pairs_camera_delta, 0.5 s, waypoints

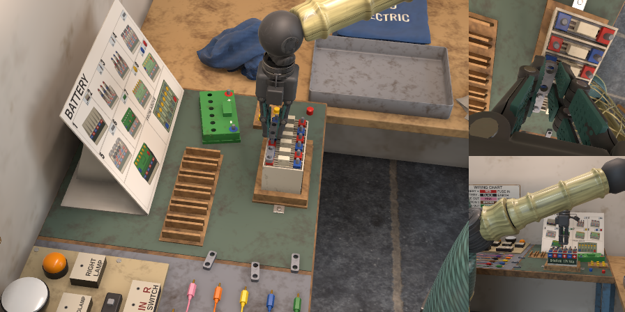R 83 -67 1474, -2 71 70, 99 12 -9, 16. Camera 1133, 2 -71 -70

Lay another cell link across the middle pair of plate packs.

position x=+0 y=+4 z=+4 rotation rx=+0.4 ry=+0.2 rz=-0.2 grip=-16
